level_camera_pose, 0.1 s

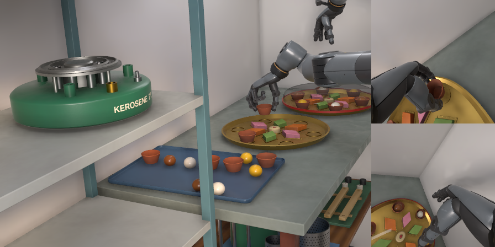R 518 320 2094, 0 100 -2, -19 2 98, 96, tips 17 -13 122, 29 106 123, 6 107 125, -18 107 121. L 246 506 1850, 0 100 1, 91 1 -42, 47, tips 17 -14 123, 26 -77 125, 6 -77 125, -13 -42 60. Base. Camera 568, -2 29 96, 100 7 0
R629580774500600498481502598096t500500500i500500500m500500500r500500500 L561627713500600501591501458047t500500500i500500500m500500500r500500500 B500500500

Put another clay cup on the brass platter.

L561628713500600501591501458032t501495500i500503499m500503499r500501501
